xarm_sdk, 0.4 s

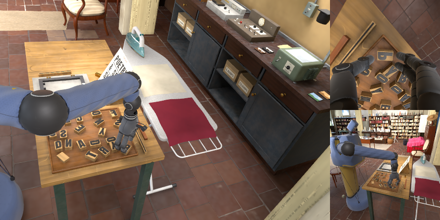R 838 -355 923, 1 1 -100, -73 -68 -1, 57, tips 0 -41 177, 15 39 178, -15 39 178. Base. Camera 506 -1172 1917, 40 65 -64, 91 -38 18
arm.set_servo_cartesian([838.4, -354.7, 923.1, -179.5, 0.0, -47.2])
arm.set_gripper_position(319)
arm.move_thumb(0.0, -40.9, 176.8)
arm.move_index(15.2, 38.7, 177.9)
arm.move_middle(-15.2, 38.8, 177.9)
base.move(0.0, 0.0, 0.0)

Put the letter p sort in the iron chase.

arm.set_servo_cartesian([837.5, -353.1, 897.7, -179.6, -0.4, -46.7])
arm.move_thumb(0.0, -41.3, 177.2)
arm.move_index(15.2, 38.9, 177.9)
